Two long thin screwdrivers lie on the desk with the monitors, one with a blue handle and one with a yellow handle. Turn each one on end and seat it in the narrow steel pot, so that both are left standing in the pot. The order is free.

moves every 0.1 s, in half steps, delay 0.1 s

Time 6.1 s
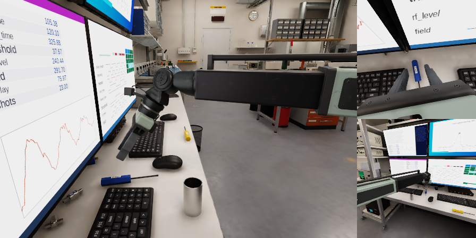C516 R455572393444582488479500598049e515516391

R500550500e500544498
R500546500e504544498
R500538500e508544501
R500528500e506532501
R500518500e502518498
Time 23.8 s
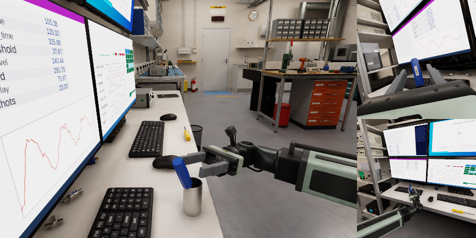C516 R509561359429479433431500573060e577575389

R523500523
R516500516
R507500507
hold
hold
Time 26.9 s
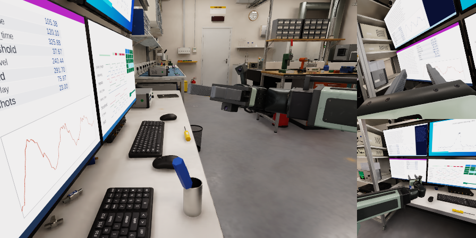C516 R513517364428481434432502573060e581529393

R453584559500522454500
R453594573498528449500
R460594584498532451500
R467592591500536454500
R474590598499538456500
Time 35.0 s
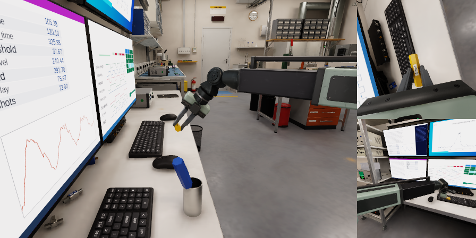C516 R498569451439578514579562498023e556517426

R476466378449498524500
R481460375447498522500
R487454374443496519500
R495448373440494515500
R501444373438494511500
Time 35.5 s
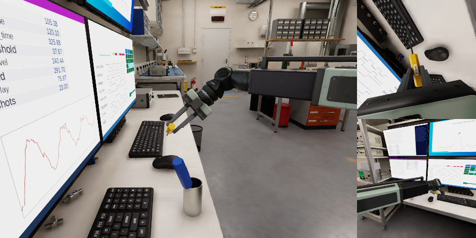C516 R493559419425563480566567466023e561517417

R511440372439494507500
R521438374437492503500
R531438375436492496500
R541440380435492490500
R547448395441490485500
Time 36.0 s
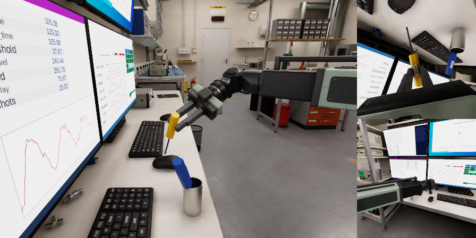C516 R498544386425541448566541437023e566517407

R547458411448490482500
R541468428458492481500
R535476442468494484500
R527482461477494487500
R519488476485496492500
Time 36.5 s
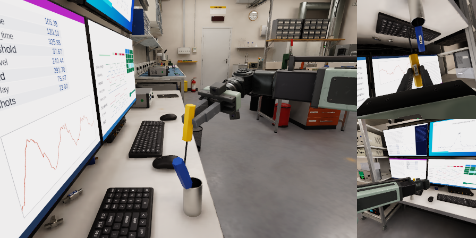C516 R508535366434527430573505432023e572517398

R509494489
hold
hold
hold
R500504500
R500516500e498516502
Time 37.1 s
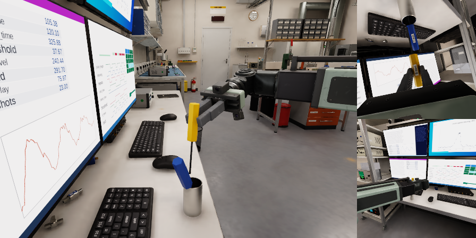C516 R510534364435526428574500433023e573517397

R500530500e498530502
R500544500e498540502
R500556500e496544500
R500558500e496546500
R500552500498500500500e498544500
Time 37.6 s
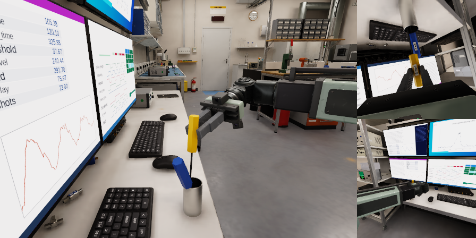C516 R510543364436527428574500433023e573525397

R500550500e498544502
R500548500e498544502
R500546500e498544500
R500538500e500544502
R500524500e500532502
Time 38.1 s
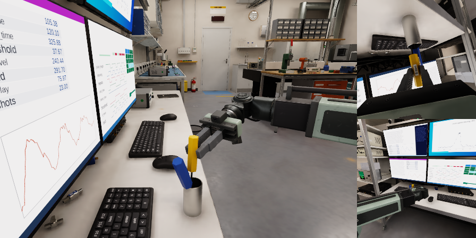C516 R510556364436527428574499433023e573538397

hold
hold
hold
hold
R500500500500500500540
R500500500500500500540
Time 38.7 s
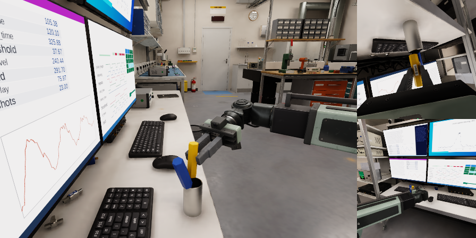C516 R510559364436526428574499433023e573542397

R500500500500500500540
R500500500500500500540
R500500500500500500525
hold
hold
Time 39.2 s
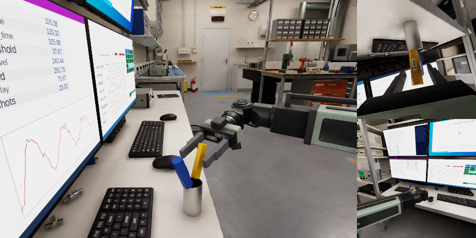C516 R510559364436526428574499433064e573542397

hold
hold
R507500509
R516500520
R528500534
R537500543
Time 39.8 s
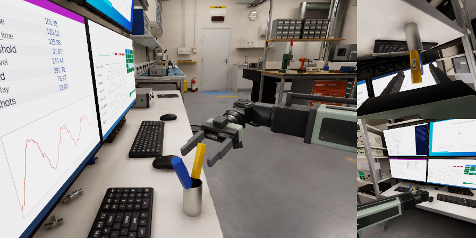C516 R512559367436526428574499433074e574542399

R546500552
R547500558
R551500564
R554500569
R558500569
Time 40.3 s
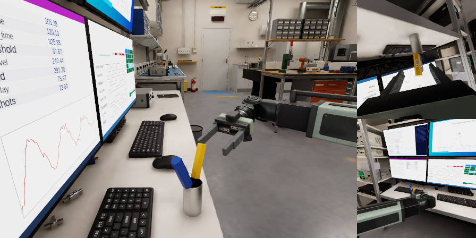C516 R525559382435526428574500433074e584542410

R559502565
R554502557
R547500548
R534500532
R522500521
